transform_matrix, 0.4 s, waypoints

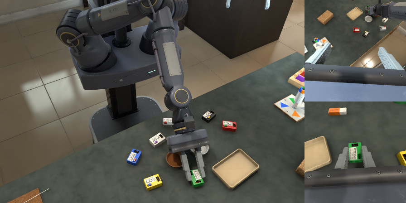R 692 -35 21, 81 -14 -57, -17 -99 0, 29. L 360 324 311, 62 -42 -66, -60 -80 -6, 110. Camera 987 -296 696, -64 28 -71, 41 91 -1
right matrix: 0.561 -0.168 0.811 0.692 -0.092 -0.986 -0.140 -0.035 0.823 0.004 -0.569 0.021; gripper: 0.029
left matrix: 0.502 -0.602 0.621 0.360 -0.437 -0.796 -0.419 0.324 0.747 -0.061 -0.662 0.311; gripper: 0.110

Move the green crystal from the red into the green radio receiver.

right matrix: 0.576 0.015 0.817 0.681 0.011 -1.000 0.010 -0.030 0.817 0.003 -0.576 0.019; gripper: 0.000
left matrix: 0.501 -0.602 0.622 0.360 -0.438 -0.796 -0.419 0.323 0.747 -0.062 -0.662 0.311
